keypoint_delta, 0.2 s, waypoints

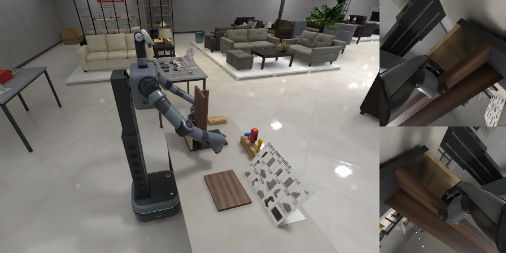R 88 915 1268, 3 -2 100, -100 5 3, 13, tips 15 36 122, 25 66 124, 6 65 124, -14 63 121. L 43 915 1437, 50 -2 -86, 86 -3 50, 13, tips 14 -36 122, 25 -65 124, 6 -65 125, -14 -63 121. Base. Camera 1799, -1 56 83, 100 1 0

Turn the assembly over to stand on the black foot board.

R496506500492500499519499499t504542474i498471488m500485494r501494499 L498505499490501495513501508t504458475i498527487m500515494r501505499 B500500500
